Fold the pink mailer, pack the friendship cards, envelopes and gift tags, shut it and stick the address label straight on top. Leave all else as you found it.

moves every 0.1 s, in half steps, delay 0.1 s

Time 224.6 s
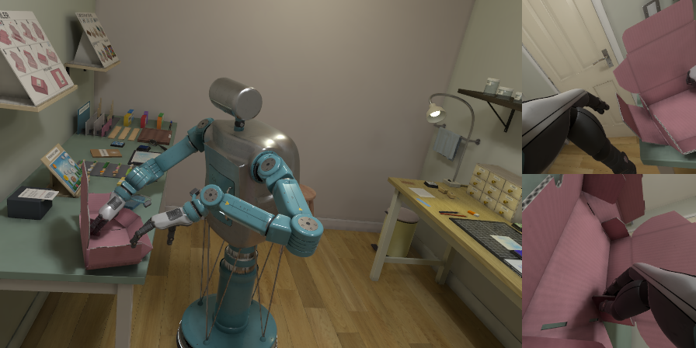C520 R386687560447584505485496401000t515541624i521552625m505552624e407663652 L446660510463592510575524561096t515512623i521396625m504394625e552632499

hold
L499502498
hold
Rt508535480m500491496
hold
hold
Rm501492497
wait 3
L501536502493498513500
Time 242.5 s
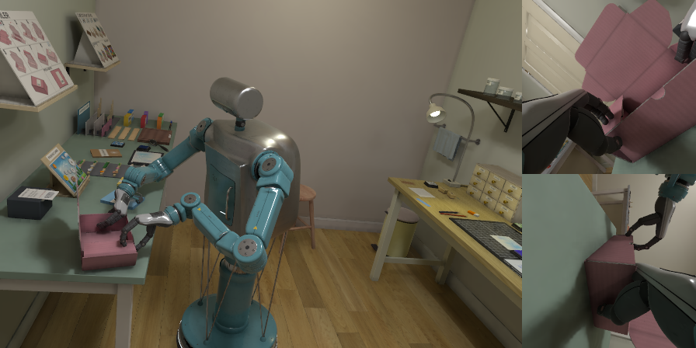C520 R388687569438567460546490412003t515534624i517552623m505553624e412670678 L426677529461585464571552547035t513475624i521424625m505425625e518660511

R498532497511510517500
R498532497507510515500
hold
Lm500510498
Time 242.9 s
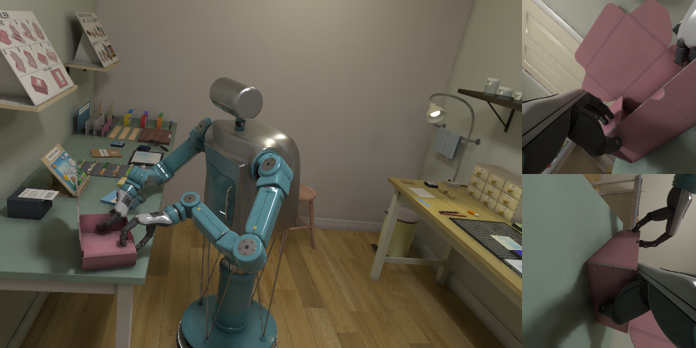C520 R388687569432567469540498408003t515536624i517554623m504555624e414672673 L426677529461585464571552547035t513475624i521424625m504426625e518660511

hold
Rt504532486m500491496
Rt502515495i502493497m500496498 Lt501494499
R494532499t500499500i500501500m501500500 Lm501509499
Rm501501500
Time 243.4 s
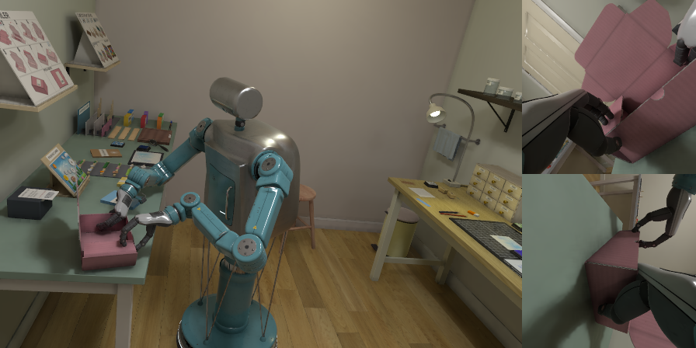C520 R388687569432566469540498408004t514535624i518554623m504555624e414673674 L426677529461585464571552547035t512475624i521424625m503426625e518660511

Rt500499499i499502500m500502500
Rt500499499i499502500m500502500
R496532501502502509500t500497500i499504500m500504500 Lm501508499
R496530501t501496500i501506501m500506500
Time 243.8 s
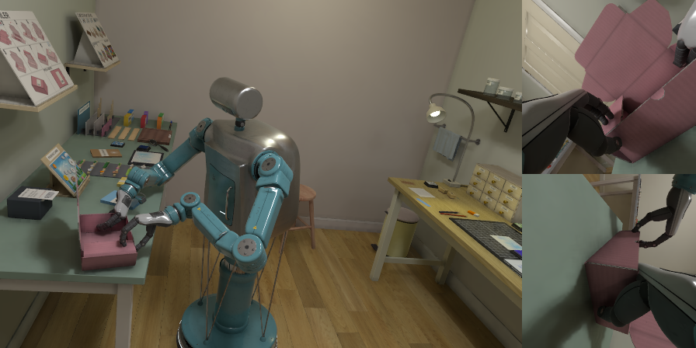C520 R388687569433567469540498409010t514532623i517556623m505557624e414673674 L426677529461585464571552547035t513475624i521424625m504426625e518660511

Ri503506502m500505501
Rt501498501m500504501
R493530501t500500501i503503501
R493532501 Lm501507499
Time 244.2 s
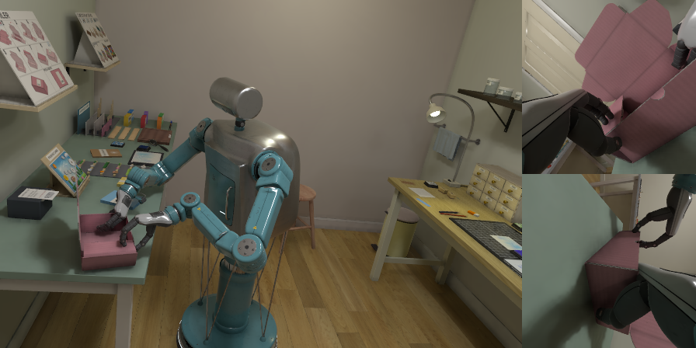C520 R388688569433567469540498409019t515529624i519563625m504563625e414672673 L426677529461585464571552547035t513475624i521424625m504426625e518660511

Rt500501500
R494532502 Lm500507499
Lt500494499
hold
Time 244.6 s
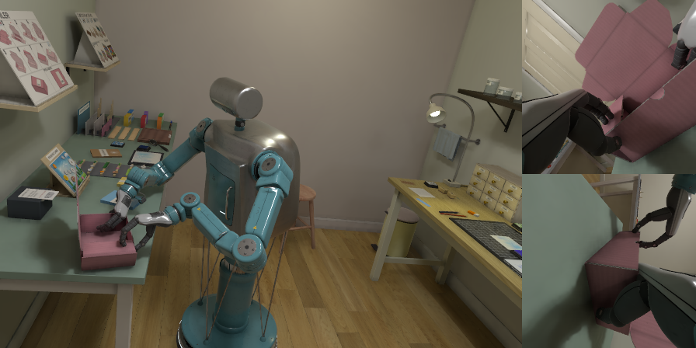C520 R388688569433567469540498409020t515529624i521564625m504564625e414672673 L426677529461585464571552547035t513474624i521424625m504425625e518660511

hold
R494526502
R494520502 Lt501496499
R493516501
R494510499
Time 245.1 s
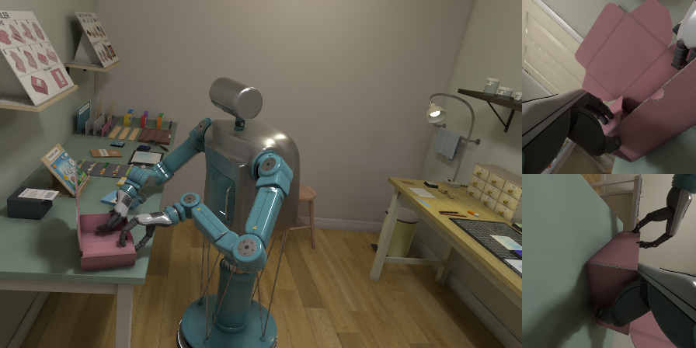C520 R388687569433568470540499408019t515529624i521564625m504564625e414672673 L426677529461585464571552547034t512473624i521424625m504424625e518660511

R496504501
R496500501 Lt501496499
R496496501
R497494500
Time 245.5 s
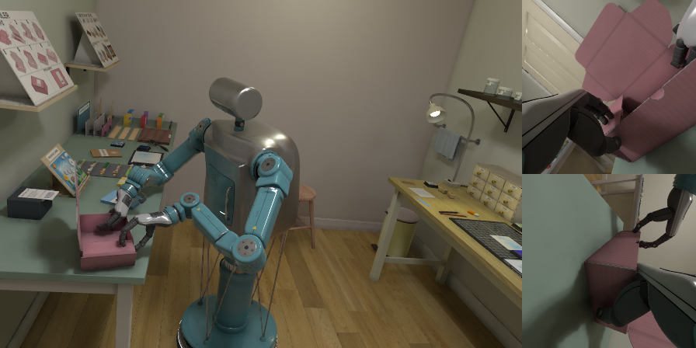C520 R388687569431566470540499408019t515529624i521564625m504564625e414673673 L426677529461585464571552547034t512474624i521424625m504425625e518660511

R497496500
hold
hold
R499502498 Lt501496500
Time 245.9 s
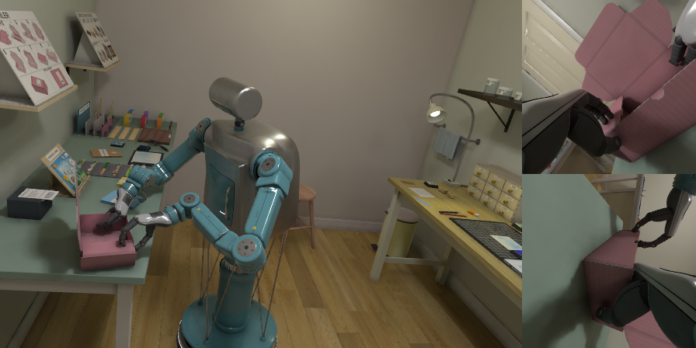C520 R387685569430564469540500408019t515529624i521564625m504564625e414673673 L426677529461585464571552547035t512474623i521424625m504425625e518660511

Rt500503500i500498500m500497500 L500516497503502495500t501497500
R499508498t500505500i500496500m500495500 L499510496511508491500t503505501i500499500m501506500
R499514498t500505500m500495500 L501500494516516488500t504508501m501505500
R499516498t500502500m500499500 L501492494518520488500t504509500
R500516500t501509498i500495499m500497499 L499486496518522488500t503507500m500503500
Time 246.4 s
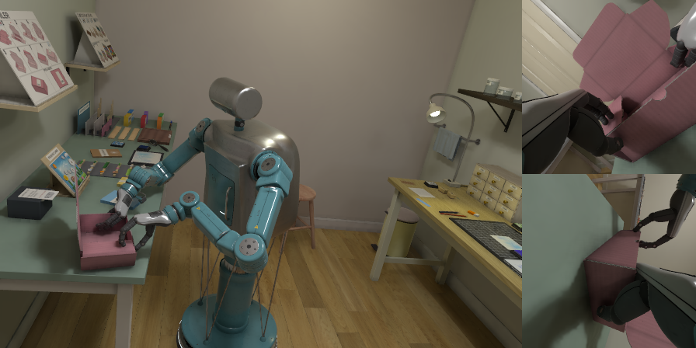C520 R387686569430564469540500408012t515533624i521561625m504560625e414673673 L426676529463588470576547545039t514479625i521423625m504426625e519657508

R500520500t502519493i500489496m500494497 L499482496518522488500t502504500m500501500
R498524501t503526489i499485494m500492496 L501480494520522489500t499501500m500499500
R498524501t503521492i499491496m500495498 L501482489518524488500t498499500m500498500
Rt503515495i500493498m500496499 L501484482519526485500m500496500
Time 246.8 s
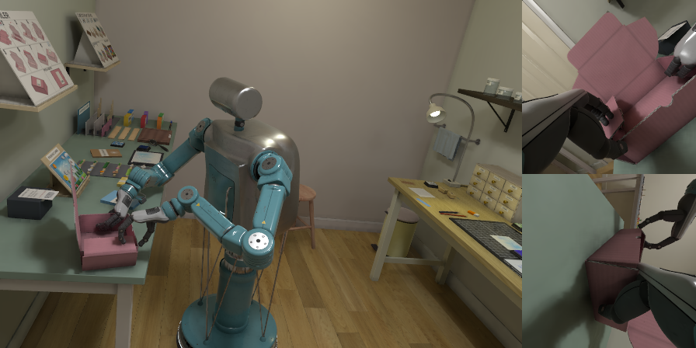C520 R387687569430565470539499408004t514537624i521556624m504557624e415673673 L426673529467594488586535538045t517485625i521423625m505428625e524650503

R498522501t504516495 L500486477519528485500m500496500
Rt504514495i500494498m500497499 L501486476520528487500
Rt503512496i500496498 L500488477517530489500
Rt503509497i500498499m500499499 L497492480513532494500
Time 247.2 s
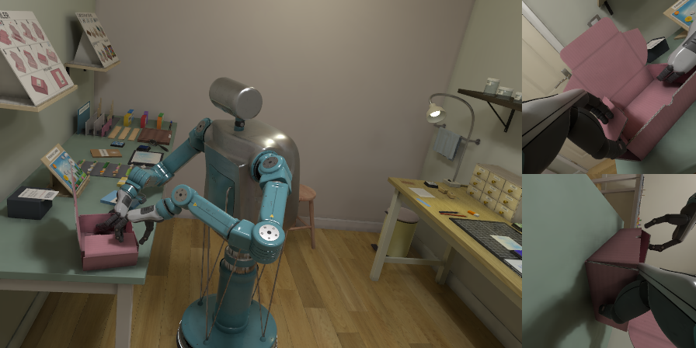C520 R388687569431565470539499408005t513536624i521556624m504557624e415673673 L427669525476597506595522523046t515484625i521423625m505424625e528641499

Rt503507498i500499500m500499500 L493498482511534501500
L491500482509534505500
Rt503508497i500497499 L489502480508534507500
Rt503508498i500498499 L489502480506534508500
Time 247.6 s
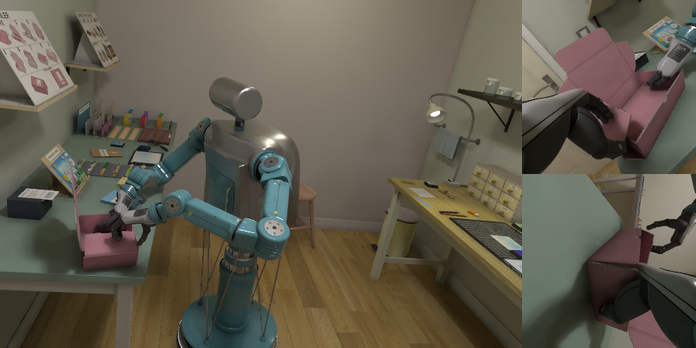C520 R388687569431566470539499408006t513536624i521557625m504557625e415673673 L426668522480596519598520502046t515484625i521423625m505423625e529637498

Rt503507498 L489504483506536508500i500499500
Rt503509498i500498499 L489504486505536509500
Rt503510497i500497499m500498499 L487504490502534512500e475510504
L487504493498534514500
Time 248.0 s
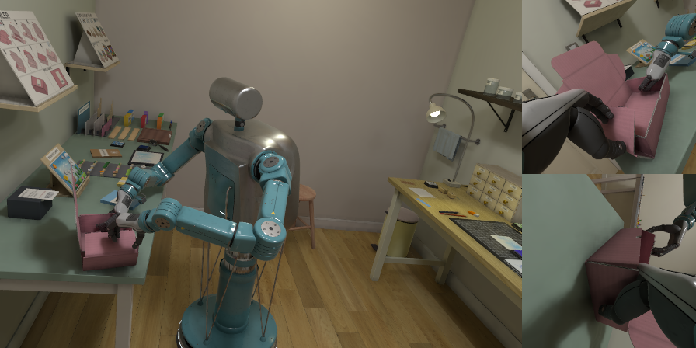C520 R388687569431566470539499408006t513536624i521556624m504557625e415673673 L424668518480594529594527478046t515484625i521423625m505423625e526639498

L488504494497534515500
L486506496497532515500
L486506496497532515500
L486504496497532515500
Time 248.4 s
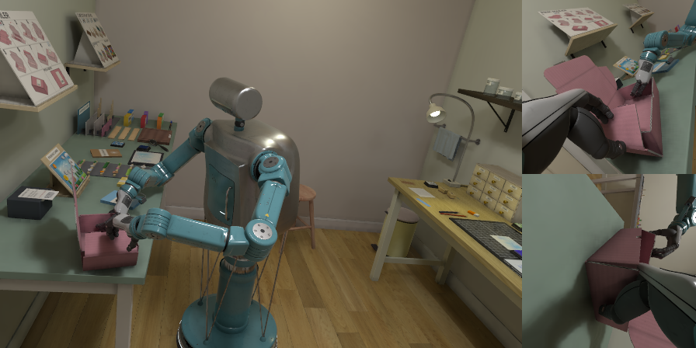C520 R388687569431566470539499408005t513536624i521556624m504557624e415673673 L422668517477592533583536456046t515484625i521422625m505423625e520642500

L488504494497534515500
L485506494495534517500
L482508497495532517500
L478508502494530515500
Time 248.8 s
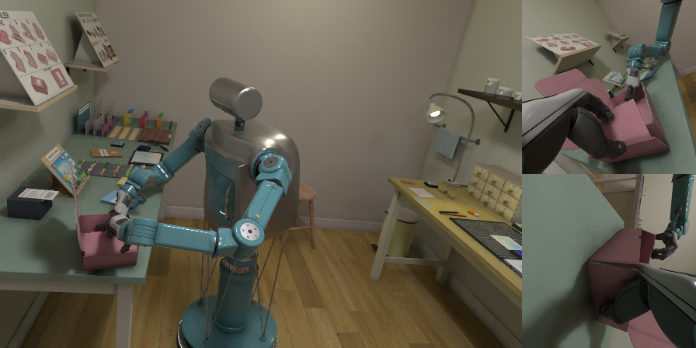C520 R388687569431566470539499408005t513536624i521556624m504557624e415673673 L419668517475589537564544437046t515484625i521422625m505423625e511644503

L470514511492530516500
L465520517487528516500
L471524518477520510500
L480526513469512507500i500501500
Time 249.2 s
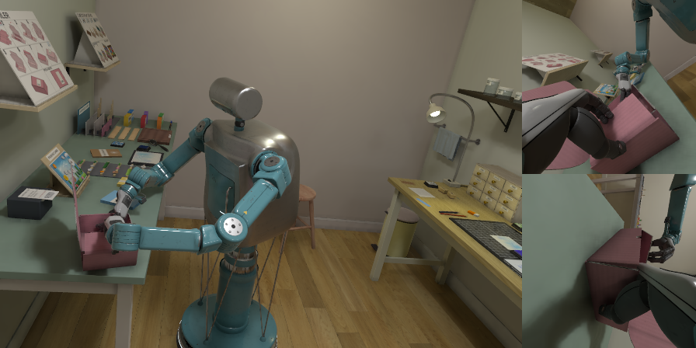C520 R388687569431566470539499408005t513536624i521556624m504557624e415673673 L414671519472588538543547423046t515484625i521422625m505423625e498643508

L488528507464508506500
L491528502467504506500
L494520499478502505500
L496510498
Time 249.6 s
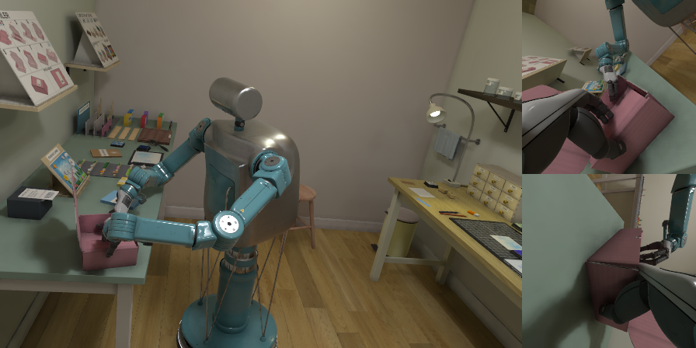C520 R388687569431566470539499408005t513536624i521556624m504557624e415673673 L411676520470593519536529411046t515484625i521422625m505423625e498643508

hold
Li500501499
L497504500499498498500t500497500i500501500m500503500e505494496
L495518504486496501500t500495500m500505500
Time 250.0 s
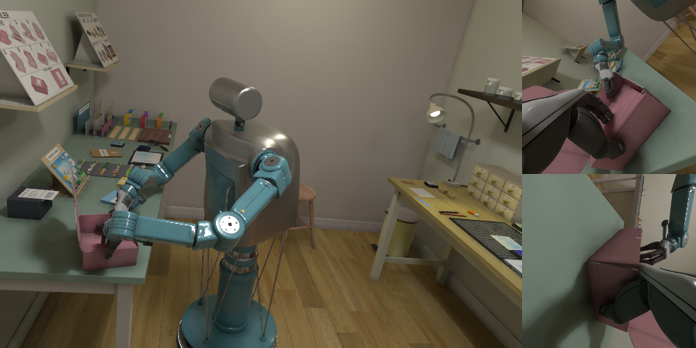C520 R388687569431566470539499408005t513536624i521556624m504557624e415673673 L410677520469594515535526410046t515484625i521423625m505423625e498643508

L492530506474494503500t500495500i500499500
L494530505476494499500t500495500m500501500
L496524498485496494500t500499500i500501500
L498518494491498492500t500494499i500505500m500502500
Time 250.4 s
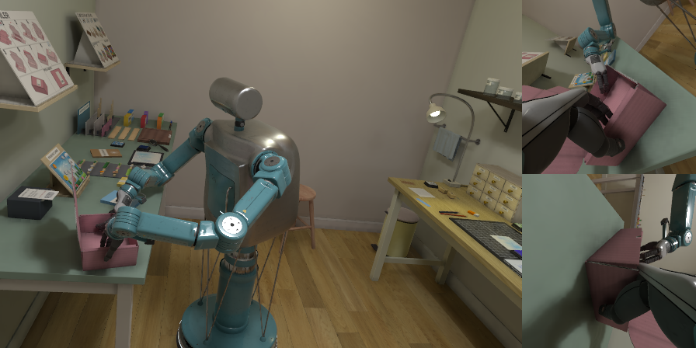C520 R388687569431566470539499408005t513536624i521556624m504557624e415673673 L410681521468595501538514409040t515480625i521422625m505427625e500643507

L501518494491496492500
L501518494491496492500t500495499i500505500m500503500
L499516496491496492500t500496500i500504500m500503500
L499512496489498493500t500497500i500503500
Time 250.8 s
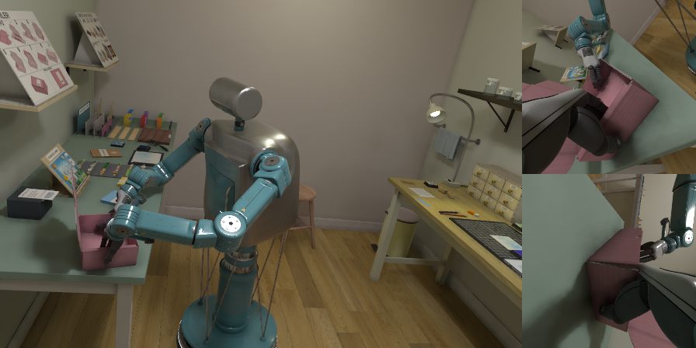C520 R388687569431566470539499408005t513536624i521556624m504557624e415673673 L410685520473596494541506409031t515474624i521427625m505429625e499642507

L499510496491498495500t500497500i500503500m500503500
L500510497492498496500t500496499i500504499m500503499
L499508498493498498500t500495499i500504499m500504499
Lt500495499i500504500
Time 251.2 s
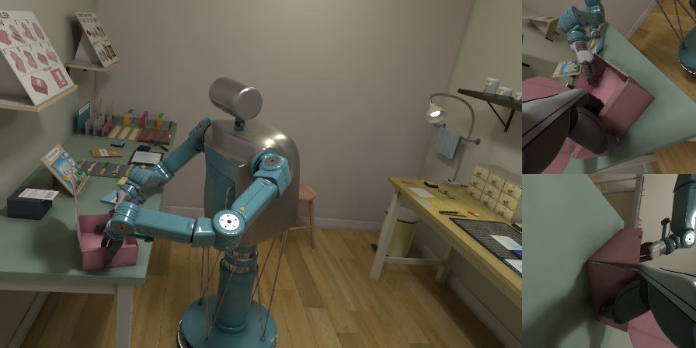C520 R388687569431566470539499408005t513536624i521556624m504557624e415673673 L410687519477596487542498409024t516471624i521431625m505432625e499641507

Lt500495499i500504500m500503500
R499502498500500500500 Lt500495499i500504500m500503500
Lt501493499i500505499m500504500
Lt501492498i500505499m500504499
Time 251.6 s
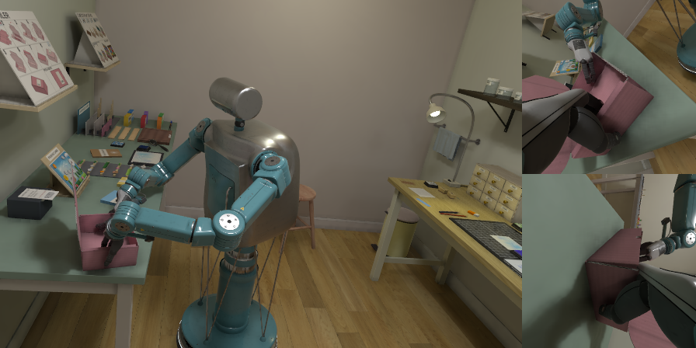C520 R388687569431566470539499408006t513536624i521556624m504557625e414673673 L410687519477596485543496410017t516467623i521434625m505435624e499641507

Lt501491497i500506498m500504499
Lt501489497i499506499m500504499
Lt501489497i499506499m500504499
R500510500 L498500504500500500500t501488496m500504499
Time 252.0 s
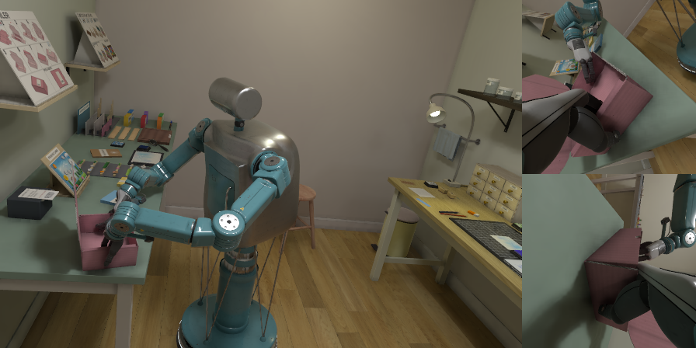C520 R387687569431566470539499408006t514536624i521556624m504557624e414673673 L410687518477596485543496410011t516465623i521439624m505439624e499641507

R500520500499498506500 L498502504t501487496i500506498m500504499
R498524501t502509497 L498504504496498498500t502486495i500506498m500504499
L498506504493498498500t502485495i500506498m500504499
L498504501497500505500t502484494i500506498m500504499
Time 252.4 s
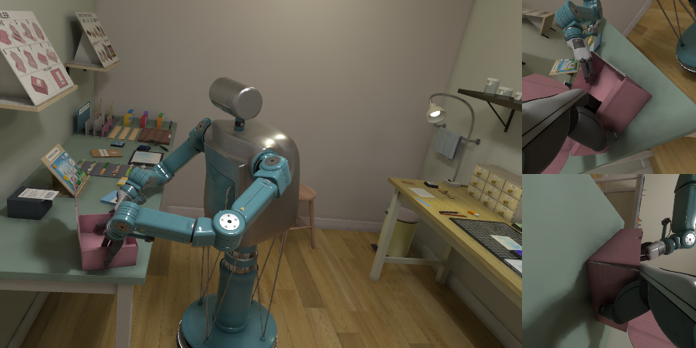C520 R387687569430565469539499408006t513536624i521556624m504557624e415673673 L411687518478596483544494410006t515463623i521442624m505441624e499641507

Rt503511497i499497499 L500502500505506516500t503483494i500507498m500504499
Rt503512496i499496498 L503502500509508524500t503482493i500508497m500505498
Rm500498499 L503502500510510525500t503481493i499509497m500506498
L502500499511510527500t503480492i499510496m500507497
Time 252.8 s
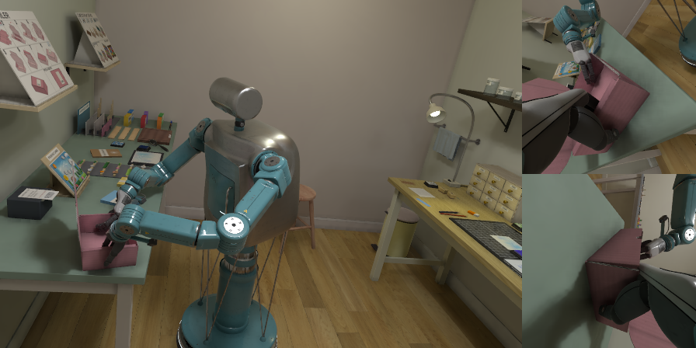C520 R387687569431566470539499408005t513536624i521556624m504557624e414673673 L411687518469594485542500409004t515461622i521442624m504442624e503643506

Rt504514496i500495499m500497499 L502498499511510527500i499511496m500508497
Rt504516495i500494498 L502498499511510527500t503479491i500512495m500509496
Ri500493498m501496499 L502498499511510527500i500513495
R498522501t504515495i500494498m501497499 L500500500509508521500t503478490i500514494m501510494
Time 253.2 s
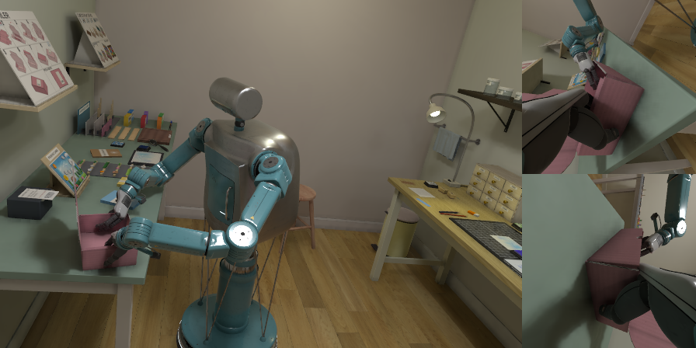C520 R387687569431566470539499408005t513536624i521556624m504557624e414673673 L411687517451587495534514407003t515460622i521442624m504441625e510648506

Rt504513496i500495498
Rt503511497i500497499m500498499 Lt503477489i498515493m501511494
Rt503509497m500499499
Rt503508498i500498500 Lt503475488i499516493m500512494
Rm500499500 L497500502495500509500
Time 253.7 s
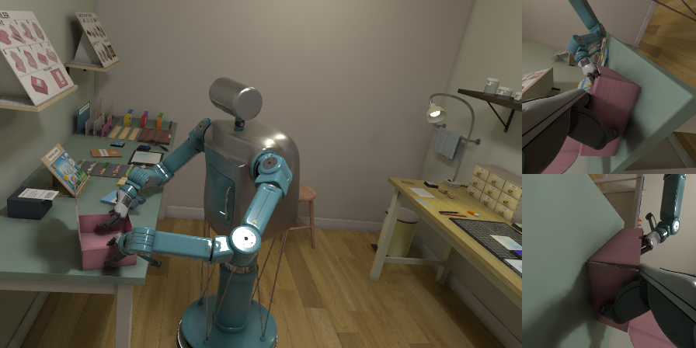C520 R387687569431566470540499408005t513536624i521556624m504557624e414673673 L411687517444583500530520407003t515460622i520442624m505442625e512651506

Ri500498499 L498500504487496518500t504474487i500518492m500513493
L499502506482494525500
Rt503507498i500499499 L498502507478494527500t503472486
Rt503506499 L498508507480496526500
